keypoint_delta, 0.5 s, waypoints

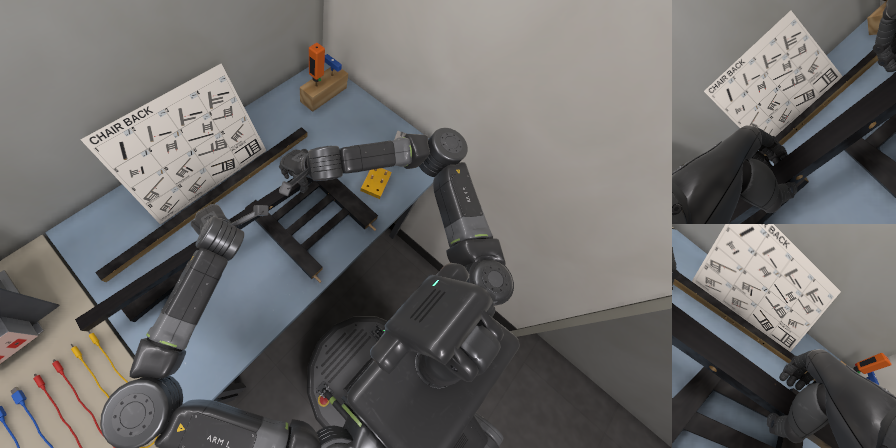R -64 777 496, 0 100 3, -67 -2 75, 48, tips 15 15 124, 21 79 125, 4 78 125, -12 79 122, -27 81 109. L -240 783 342, -1 100 5, 61 4 -79, 25, tips 13 -26 124, 20 -66 125, 4 -66 125, -13 -66 122, -29 -64 109. Base. Camera 930, 6 90 43, 100 -7 0

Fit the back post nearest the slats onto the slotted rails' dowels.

R500499500495501506505501495t500500501i500492500m500492500r500492500l500493500 L500499500491499512510501488t499458481i500524491m501513495r501505498l501502500 B500500500
